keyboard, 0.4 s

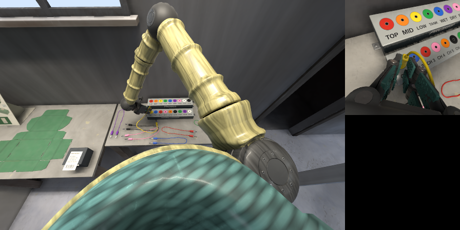R -201 748 581, 37 83 42, 79 -4 -62, 13. Base. Head -30 54. Camera 840, 0 81 58, 100 0 0

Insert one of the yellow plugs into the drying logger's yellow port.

> w2 k10 e1 j8 x13
